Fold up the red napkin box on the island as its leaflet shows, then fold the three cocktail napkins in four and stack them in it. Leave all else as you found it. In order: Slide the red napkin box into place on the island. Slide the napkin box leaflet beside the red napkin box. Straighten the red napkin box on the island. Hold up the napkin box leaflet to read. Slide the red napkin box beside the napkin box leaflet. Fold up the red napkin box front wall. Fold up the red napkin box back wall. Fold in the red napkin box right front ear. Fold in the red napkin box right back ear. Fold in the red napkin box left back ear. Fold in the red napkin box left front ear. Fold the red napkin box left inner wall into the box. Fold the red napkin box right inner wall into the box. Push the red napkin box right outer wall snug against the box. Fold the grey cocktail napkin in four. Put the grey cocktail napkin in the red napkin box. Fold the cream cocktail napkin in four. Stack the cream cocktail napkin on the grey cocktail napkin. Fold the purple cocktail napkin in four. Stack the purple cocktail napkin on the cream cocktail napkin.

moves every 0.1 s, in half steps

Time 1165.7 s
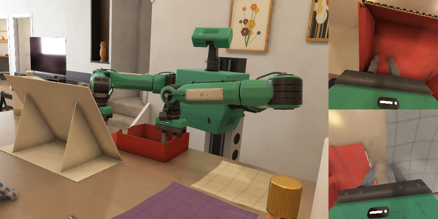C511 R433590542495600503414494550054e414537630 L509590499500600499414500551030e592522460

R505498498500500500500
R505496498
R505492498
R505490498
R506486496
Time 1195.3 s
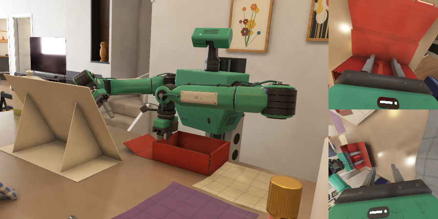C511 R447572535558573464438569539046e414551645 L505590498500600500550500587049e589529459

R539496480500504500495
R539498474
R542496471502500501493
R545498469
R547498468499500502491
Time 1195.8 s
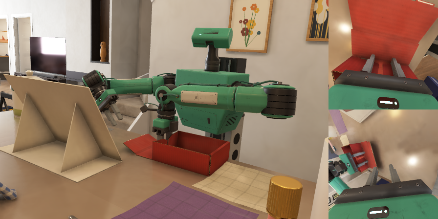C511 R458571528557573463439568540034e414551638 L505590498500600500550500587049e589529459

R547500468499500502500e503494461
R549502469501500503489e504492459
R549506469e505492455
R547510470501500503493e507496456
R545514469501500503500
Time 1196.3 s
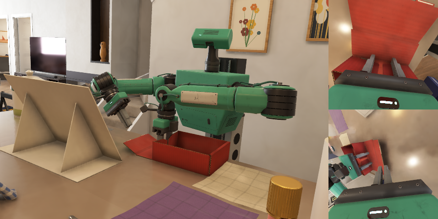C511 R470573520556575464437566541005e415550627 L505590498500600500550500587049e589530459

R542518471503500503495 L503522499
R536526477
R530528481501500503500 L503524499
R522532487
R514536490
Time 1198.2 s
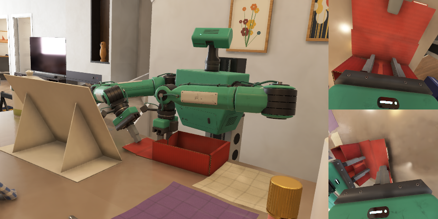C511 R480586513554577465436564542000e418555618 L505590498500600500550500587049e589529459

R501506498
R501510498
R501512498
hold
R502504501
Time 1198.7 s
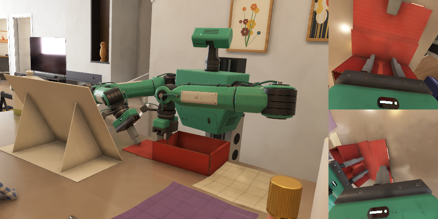C511 R480588513554577465436564542000e418556618 L505590498500600500550500587049e589529459

R502504501
R502506501
R501506498
R501508498
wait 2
R501508498 L500504500500502500500
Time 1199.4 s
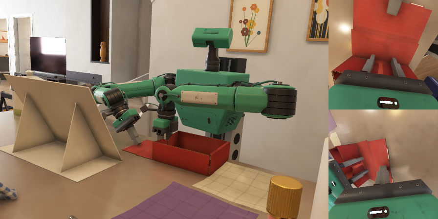C511 R480588513554576465436565542000e418556619 L505590498500600500550500587049e589529459

R501510498 L500506500
L502500501
L504492499501502503497
R502508501 L507484498502502505500
L510480495504500508496
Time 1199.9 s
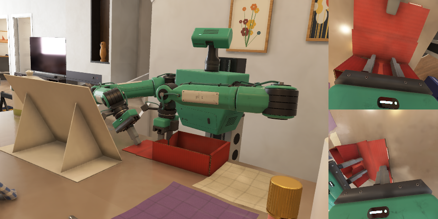C511 R480588513555576465436565542000e418556619 L505589498498600501551500586046e590529459

L514484490507500511500
L519488488508500513497
R503508499 L522494487508500513500
L522498487508500513497
L520500486507500511500
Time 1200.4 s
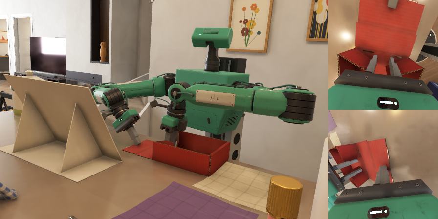C511 R480588513554576465436565542000e418556619 L510586495487599508551500586036e604532458

L520500486506500508500
L519502488506500508500
L519504490506500508497
L515508493504500506500
L512510496502500505500
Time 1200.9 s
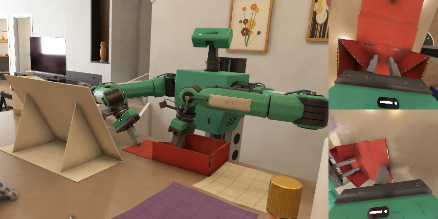C511 R480588513554576465436565542000e418556619 L514587491480597512551500586033e614535458

L507506498
L503502499
hold
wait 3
L499500502
L497502501
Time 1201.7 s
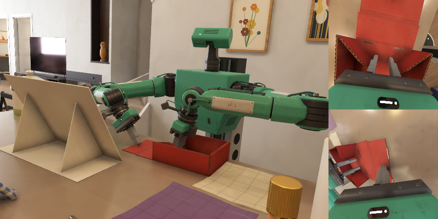C511 R480588513554576465436565542000e418556619 L515588491478597513551500586032e616536458

L497502501500500500503
L499500502500500500503
hold
L500498500500500500497
hold
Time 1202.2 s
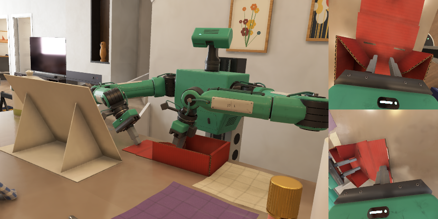C511 R480588513554576465436565542000e418556619 L515588491479597513551500586032e616536458

hold
hold
L501504503
L501512503
L500518500
L500520500500500500503
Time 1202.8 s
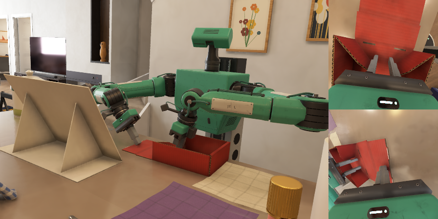C511 R480588513554576465436565542000e418556619 L515589491478597513551500586032e616537458

L500522500
hold
R502510501 L500520500
L500518500
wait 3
L500516500
hold
hold
R502496501500498500500
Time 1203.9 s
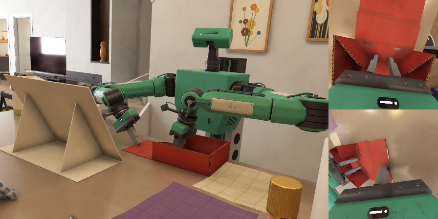C511 R480588513554576465436565541000e418557619 L515590491478597513551500586032e616537458

R503492503502494501500
R503486503
R502480501501498498500
R500476500
R498474499
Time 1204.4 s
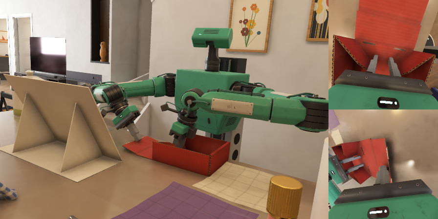C511 R480584514556576467435565540000e418555618 L515590491478597513551500586033e616537458

R497472501498500499500
R497472503499500497500
R496474505499500497500 L500518500
R494474504497500497500
R492474506498500495500
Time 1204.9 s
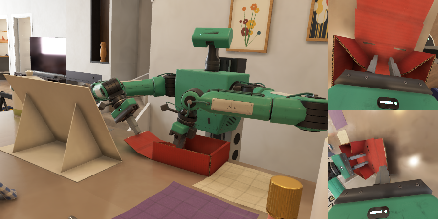C511 R479577514558574465437567539000e417553619 L515590491478597513551500586033e616537458

R487476508498500495500
R481482510497500497500
R481486512497500497500
R488492509
hold
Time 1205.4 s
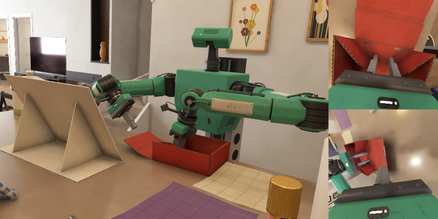C511 R475573517560572464439570537000e416553623 L515590491478597513551500586033e616537458

R500500500501500498500
hold
hold
R497504501498500499500
R495506502
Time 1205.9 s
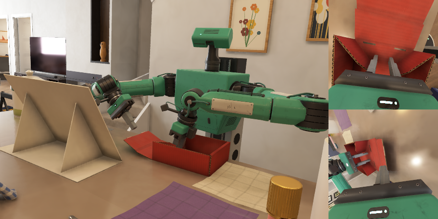C511 R475574517560571463440570537000e416554623 L515590491478597513551500586033e616537458

R492508504498500499500
R492508504496500499500
R494510504497500497500
R494510504
R495512502499500497500
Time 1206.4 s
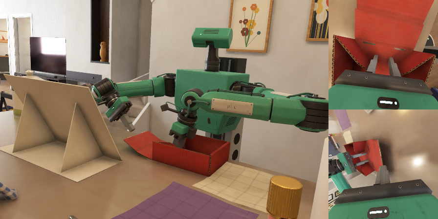C511 R473576518562569462441572536000e416556626 L515590491478597513551500586033e616537458

R495514502497500497500
R497514503498500495500
R499514502
R500514500499500497500e501508504
R501514498497500497500e501506504
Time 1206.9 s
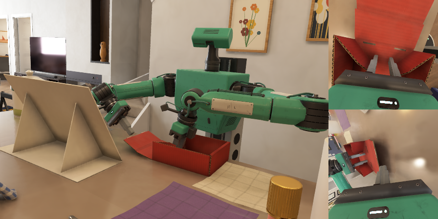C511 R473580518564566461443575534000e416559628 L515590491478597513551500586033e616537458

R503514499497500497500
R505514498499500497500
R508514496499500497500
R508512494
R510510495
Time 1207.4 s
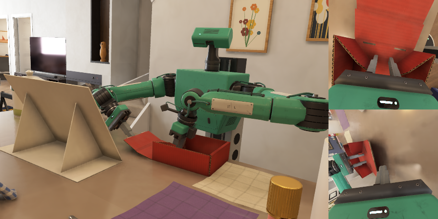C511 R474583517565564460445577533000e417562628 L515590491478597513551500586033e616537458

R511510493
R511508493
R511504493
R513502492
R515498493
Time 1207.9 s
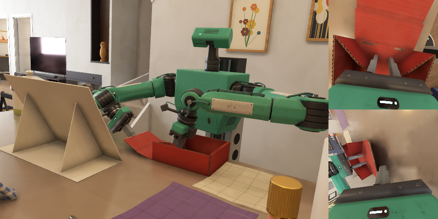C511 R477585515565564460445577533000e417563626 L515590491478597513551500586033e616537458

R513494492
R512492491
R511490493
R511490493
R513490494
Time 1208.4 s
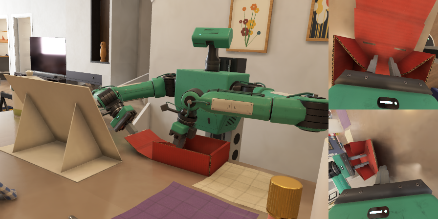C511 R480583513565564460445577533000e418562623 L515590491478597513551500586033e616537458

R513492492
R513496492
R513500492
R513504492
R513506492
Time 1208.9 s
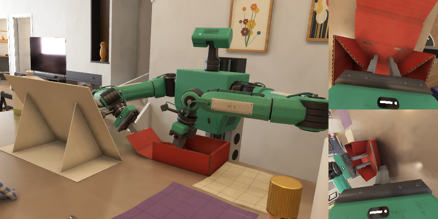C511 R483582512565564460445576533000e418562620 L515590491479597513551500586033e616537458

R516508491
R521510488
R521510488
R514506490
R511504493
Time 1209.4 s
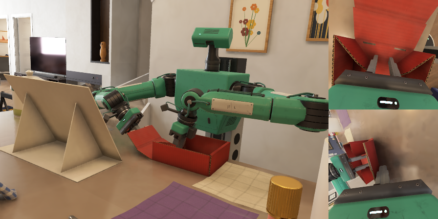C511 R487584509565564460445577533000e419563617 L515590491478597513551500586033e616537458

R513502494
R513502494
R513502492
R512502491
R511502493
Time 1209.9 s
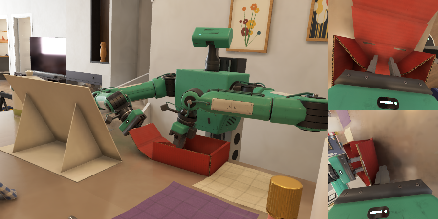C511 R490585507565564460445577533000e420563614 L515590491478597513551500586033e616537458

R511500493
R513498494
R511496493
R510494495
R508490496
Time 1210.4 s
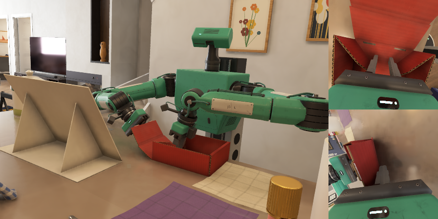C511 R493584505565564460445577533000e421563612 L515590491478597513551500586033e616537458

R508490496
hold
hold
R500498500
hold
hold
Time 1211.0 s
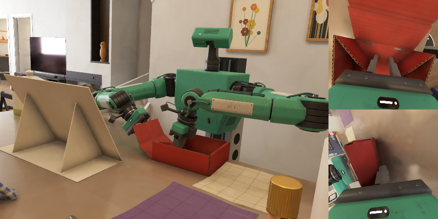C511 R494583505565564460445577533000e421562611 L515590491478597513551500586033e616537458

hold
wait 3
R503494499500502500500
R505490498e500490494
R508488496e501490492
R510488495e501490490
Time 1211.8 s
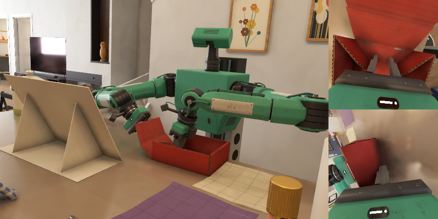C511 R495582504565564459445576534000e421560610 L515590491478597513551500586033e616537458

R510488495
R511488493
R513488494
R513490492
R513490492
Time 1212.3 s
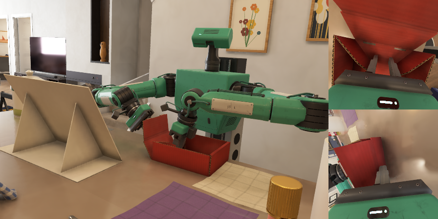C511 R498579503565564459445576534000e422558607 L515590491478597513551500586033e616537458

R513492492
R513492492
R513494492
R513494492
R513496492
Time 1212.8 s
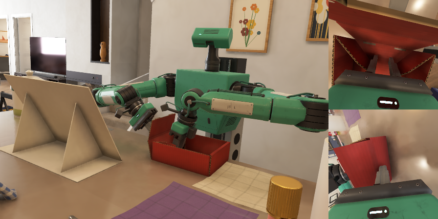C511 R501577501565564460445576534000e423557604 L515590491478597513551500586033e616537458

R513496494
R510498495
R508498494
R508500496
hold
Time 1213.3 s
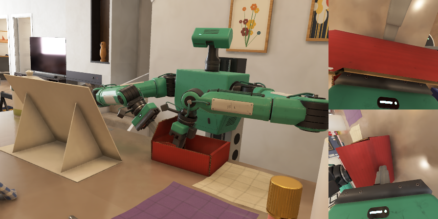C511 R503576499565564459445576534000e424557602 L515590491478597513551500586033e616537458

hold
R497500501
R494500504
R489500507
R488498509502500501510
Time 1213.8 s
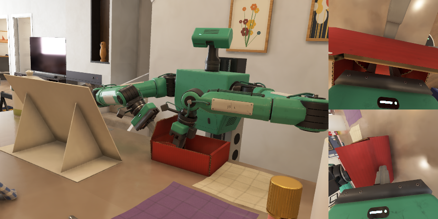C511 R502577500565564460445577534000e424557603 L515590491478597513551500586033e616537458

R486498510502500501507
R486498510
R483500511500500500504
R483498511499500502508
R481498512501500503500
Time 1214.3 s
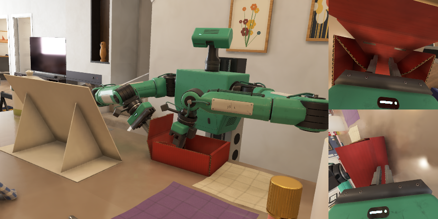C511 R498577503564565460444576534012e422557606 L515590491478597513551500586033e616537458

R478498513501500503506
R478498515501500503500
R478498515503500503508
R476498515
R476498515503500503507
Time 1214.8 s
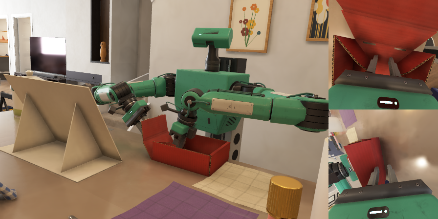C511 R492576506563568461443574536025e420556611 L515590491478597513551500586033e616537458

R478498515
R478496515503500503507
R478496515503500503500
R478494513501500504505e492484516
R478494513501500503500e495490515
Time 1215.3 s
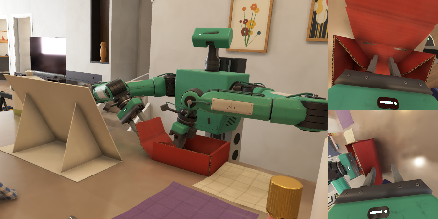C511 R486575510560570462440571537044e418554615 L515590491478597513551500586033e616537458

R481494512503500503505e496494511
R483496511e497494509
R483496511501500503504
R484494509501500503500
R488494509501500503503
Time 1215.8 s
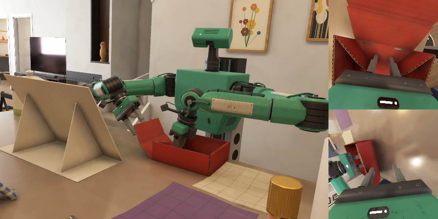C511 R481574513559572463439569538053e417552618 L515590491478597513551500586033e616537458

R489496507
R492496506502500501500
R494498504
hold
hold
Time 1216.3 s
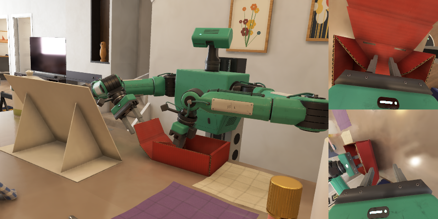C511 R479573514558573464438568539056e417551620 L515590491478597513551500586033e616537458

hold
L502516501500500500495
L502512501
L500512500
L500510500
L500508500500500500490
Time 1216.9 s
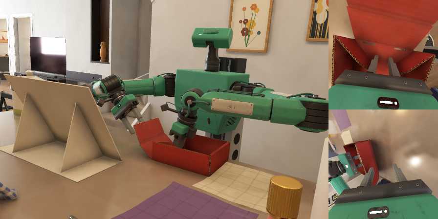C511 R479573514558573464438568539056e417551620 L515589491478597513551500586030e616537458

hold
L500498500
hold
L501500503
L502500505500500500503
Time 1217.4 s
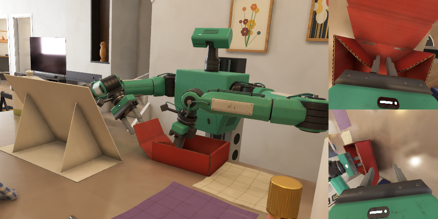C511 R479573514558573464438568539056e417551620 L515589491478597513551499586019e616537458

hold
hold
hold
L499500502500500500497
L499502502
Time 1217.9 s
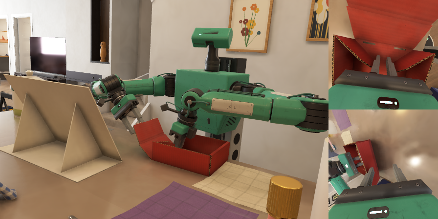C511 R479573514558573464438568539056e417551620 L515589491478597514551499586019e616537458

L499504502
L499506502
hold
hold
L501506503500500500492
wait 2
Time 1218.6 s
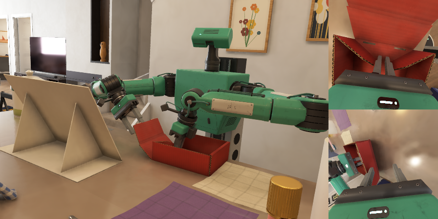C511 R479573514558573464438568539056e417551620 L515589491478597514551499586011e616537458

hold
L501506503500500500496
hold
hold
hold
L499508502500500500495
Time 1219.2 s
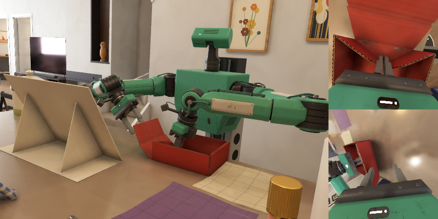C511 R479573514558573464438568539056e417551620 L515589491478597513551500586000e616537458

L499506502
hold
hold
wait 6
L499506502501500498500
L499506502503500497500
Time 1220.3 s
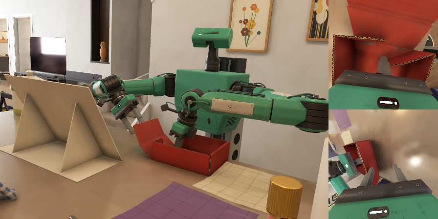C511 R479573514558573464438568539056e417551620 L515589491479597514551499586000e616537458

L499504502505500498500
L499504502508500496500
L499506502508500496500
L499504502508500496500
L499506502508500496500
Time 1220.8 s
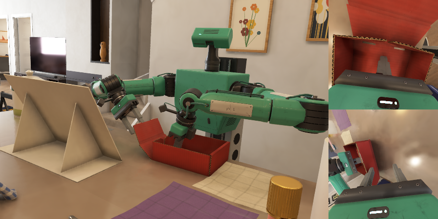C511 R479573514558573464438568539056e417551620 L515589491482596520551492586000e615538458

L501506503506500496500
L501506503503500497500
hold
hold
hold
L507490498497500497500
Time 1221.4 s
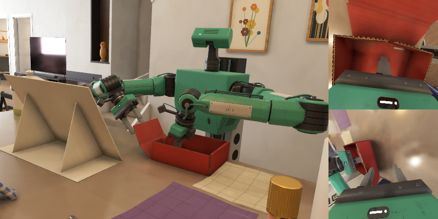C511 R479573514558573464438568539056e417551620 L515589491484596523550489586000e614538458

L513482494492502493500
L519480490490502492500
L526482488490500492520
L531488484489500494500
L535492480489502494532
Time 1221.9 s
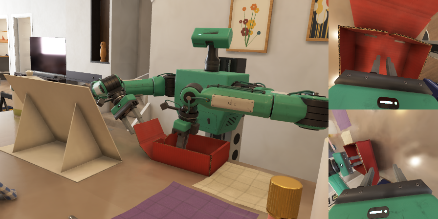C511 R479573514558573464438568539056e417551620 L520586488490598515550492586020e616535458

L538496477490502492500
L539496480490500492510
L539498480490500492500
L539500480490502492500
L537502479490502492500e524494504
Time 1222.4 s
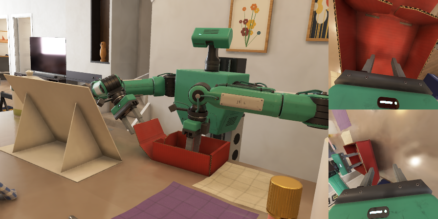C511 R479573514558573464438568539056e417551620 L531585481497600506551496586050e623535460

L537504479489500494500
L534506482491500495500
L529510485
L521512488
L518514492498500499500
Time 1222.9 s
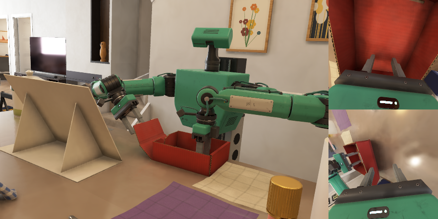C511 R479573514558573464438568539056e417551620 L539588476500600501551499586050e630535461

hold
hold
hold
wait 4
L501500504
L501506504
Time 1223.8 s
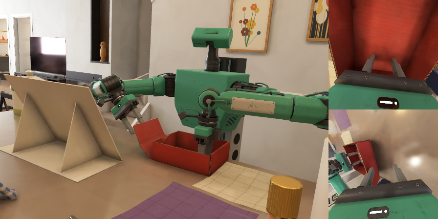C511 R479573514558573464438568539056e417551620 L540589476501600500551500586050e631536462

L501512503
L501512503
L501514503
L501518503
L501520503
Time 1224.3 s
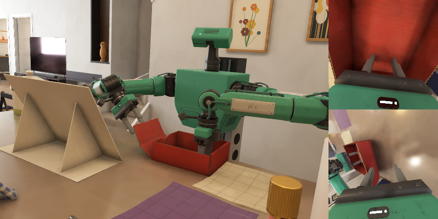C511 R479573514558573464438568539056e417551620 L540590476500600500551500586050e631536462

L501522503
hold
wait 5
R505500498
R508500494498498499500
R511502493
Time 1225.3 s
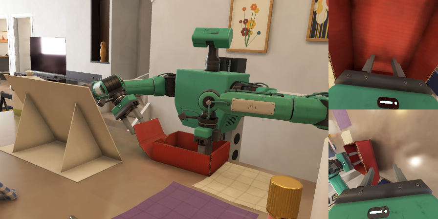C511 R480573514558573464438569538056e417551619 L540590476501600500551500586050e631536461

R511502493499500497500
R513502492499500497500
R513500492499500497500
R513500492497500497500
R511498493497500497500
